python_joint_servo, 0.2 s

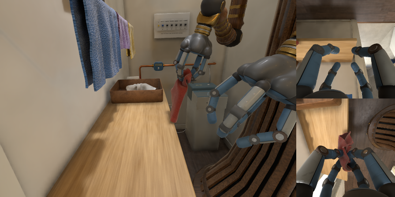R joints -67 -15 16 126 -10 -100 -86, 393 0 1044, 31 -1 -95, -67 70 -22, 19, tips 0 -21 176, 15 1 174, 2 18 175, -17 0 175. L joints -56 -59 24 131 -3 -52 4, 358 330 1003, 53 0 -85, -60 70 -37, 55, tips 0 38 179, 38 0 179, 0 -38 179, -38 0 179. Torso joints 667. Base. Camera 534 632 1202, 3 -93 -36, -100 -2 -3
right.servo_j([-1.171, -0.260, 0.286, 2.192, -0.180, -1.748, -1.506])
right.gripper.move(0.019)
right.move_thumb(0.000, -0.021, 0.176)
right.move_index(0.015, 0.001, 0.174)
right.move_middle(0.002, 0.018, 0.175)
right.move_ring(-0.017, 0.000, 0.175)
left.servo_j([-0.972, -1.035, 0.421, 2.295, -0.052, -0.903, 0.062])
left.gripper.move(0.055)
left.move_thumb(0.000, 0.038, 0.179)
left.move_index(0.038, 0.000, 0.179)
left.move_middle(0.000, -0.038, 0.179)
left.move_ring(-0.038, 0.000, 0.179)
torso.move(0.667)
base.move(0.000, 0.000, 0.000)

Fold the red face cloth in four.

right.servo_j([-1.159, -0.255, 0.282, 2.205, -0.135, -1.797, -1.507])
right.gripper.move(0.004)
right.move_thumb(0.000, -0.014, 0.172)
right.move_index(0.008, 0.000, 0.170)
right.move_middle(0.000, 0.009, 0.170)
right.move_ring(-0.009, 0.000, 0.170)
left.gripper.move(0.056)
left.move_thumb(0.000, 0.037, 0.179)
